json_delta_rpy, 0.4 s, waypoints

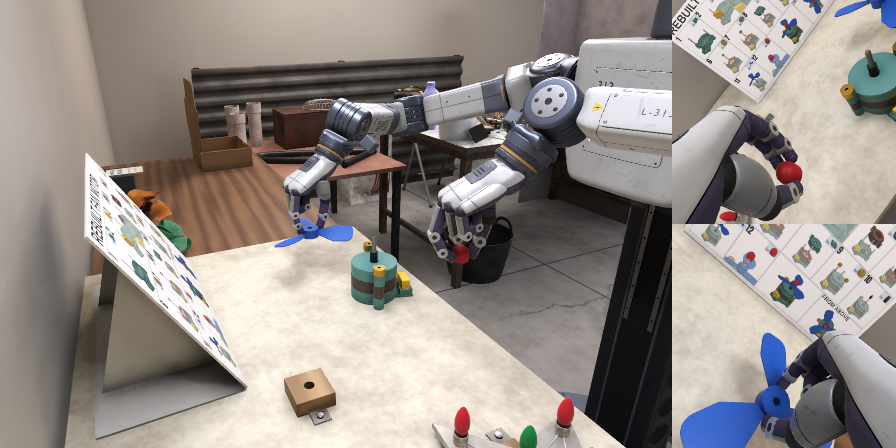R 648 -248 100, 2 1 -100, 99 12 2, 18, tips 15 21 125, 15 64 126, 7 45 63, -10 43 57, -22 41 52. L 532 78 162, 0 0 -100, -92 39 0, 16, tips 15 -31 124, 23 -63 125, 6 -63 125, -10 -43 56, -22 -42 51. Base. Camera 942 578 462, -36 -85 -38, -92 40 -2

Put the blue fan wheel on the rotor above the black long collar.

{"right": {"position": {"x": -51.0, "y": 66.5, "z": 42.2}, "rotation": {"roll": 0.3, "pitch": -0.1, "yaw": -7.5}, "grip": 0.04, "thumb": {"thumb_x": 1.0, "thumb_y": 16.4, "thumb_z": -3.0}, "index": {"index_x": 2.0, "index_y": -17.0, "index_z": -5.0}, "middle": {"middle_x": 0.0, "middle_y": 0.3, "middle_z": -0.4}, "ring": {"ring_x": -0.1, "ring_y": -0.5, "ring_z": -0.8}, "little": {"little_x": 0.0, "little_y": 1.0, "little_z": -1.0}}, "left": {"position": {"x": -0.2, "y": 0.1, "z": 0.2}, "rotation": {"roll": 0.0, "pitch": -0.1, "yaw": -0.1}, "grip": 0.02, "thumb": {"thumb_x": 0.3, "thumb_y": -12.7, "thumb_z": -3.9}, "index": {"index_x": -0.9, "index_y": 5.5, "index_z": -1.5}, "middle": {"middle_x": -0.2, "middle_y": 6.6, "middle_z": -2.5}, "ring": {"ring_x": -0.2, "ring_y": 0.3, "ring_z": 0.0}, "little": {"little_x": 0.5, "little_y": 0.4, "little_z": 0.5}}, "base": {"forward": 0.1, "left": 0.0, "turn_left": 0.0}}
